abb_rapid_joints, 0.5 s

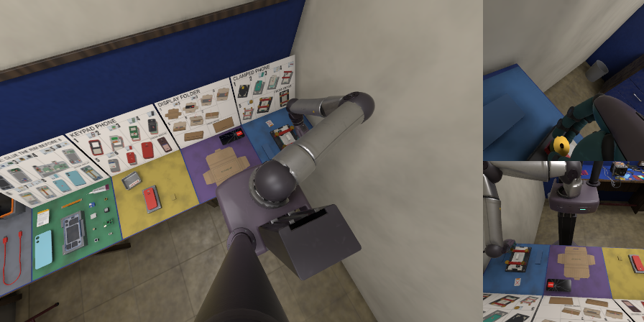R joints 72 86 42 81 94 -81 -13, 300 -391 58, -3 -2 -100, -95 -31 4, 16, tips 17 32 124, 24 62 126, 6 65 126, -10 42 56, -22 42 51. Torso joints 875. Base. Camera -6 128 933, 33 -14 -93, -39 -92 0
MoveAbsJ [72.3,85.6,41.6,80.7,94.1,-81.2,-12.8], vmax, fine, tool0;
g_MoveTo 16.5;
Set_thumb [17.3,31.9,123.8];
Set_index [24.2,62.0,125.7];
Set_middle [6.0,64.6,125.5];
Set_ring [-10.4,42.4,56.1];
Set_little [-22.0,41.6,50.7];
Set_torso [875.1];
Set_base [0.0,0.0,0.0];

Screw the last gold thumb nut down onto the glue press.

MoveAbsJ [77.5,93.7,49.5,57.3,124.1,-91.4,16.7], vmax, fine, tool0;
g_MoveTo 1.4;
Set_thumb [15.0,44.7,119.6];
Set_index [22.4,52.7,122.7];
Set_middle [6.0,57.1,122.9];
Set_ring [-10.4,43.3,56.1];
Set_little [-21.6,41.7,50.9];
Set_base [0.1,0.0,0.0];
